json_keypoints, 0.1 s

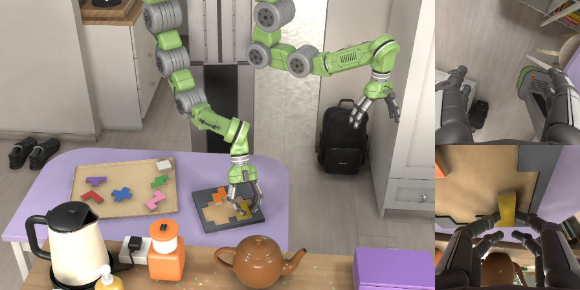R 608 91 36, 44 12 -89, -27 96 -1, 20, tips 18 -17 147, 18 19 147, -18 15 145, -18 -15 145. L 348 527 204, 8 -1 -100, 25 -97 2, 126, tips 18 74 147, 18 -74 147, -18 -74 147, -18 74 147. Base. Camera 1948 56 1219, -82 -3 -57, -2 100 -3
{"right": {"points": [555.6, 76.9, 143.4, 613.5, 71.5, 36.5, 602.7, 110.0, 36.2], "thumb": [18.4, -17.4, 147.0], "index": [18.4, 18.6, 146.5], "middle": [-18.4, 14.5, 145.3], "ring": [-18.4, -14.5, 145.3]}, "left": {"points": [338.4, 527.6, 323.3, 366.2, 456.3, 205.5, 329.1, 597.6, 201.9], "thumb": [18.4, 74.0, 146.6], "index": [18.4, -74.1, 146.5], "middle": [-18.4, -74.1, 146.5], "ring": [-18.4, 74.1, 146.5]}, "base": [0.0, 0.0, 0.000]}

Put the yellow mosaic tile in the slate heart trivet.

{"right": {"points": [556.6, 76.9, 142.5, 612.3, 78.6, 35.6, 605.7, 102.7, 35.4], "thumb": [18.4, -13.8, 145.9], "index": [18.4, 13.2, 144.9], "middle": [-18.4, 15.2, 145.2], "ring": [-18.4, -15.2, 145.2]}, "left": {"points": [338.3, 527.7, 323.1, 366.2, 456.5, 205.2, 329.2, 597.8, 201.7]}, "base": [0.0, 0.1, 0.000]}
